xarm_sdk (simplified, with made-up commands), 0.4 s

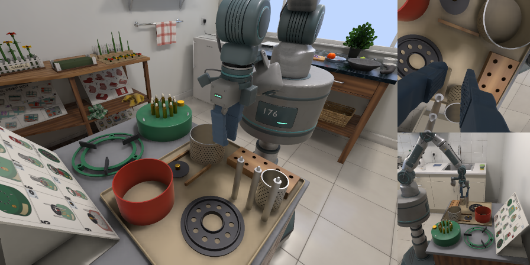R 514 -84 170, -1 0 -100, -96 26 1, 25. Base. Camera 917 19 454, -75 -35 -56, -43 90 2
arm.set_servo_cartesian([514.1, -84.4, 169.9, 179.7, -0.1, -105.3])
arm.set_gripper_position(232)
base.move(0.0, 0.0, 0.0)

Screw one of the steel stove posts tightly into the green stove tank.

arm.set_servo_cartesian([544.4, -36.4, 168.3, 179.8, -0.2, -90.7])
base.move(0.0, -0.1, 0.0)
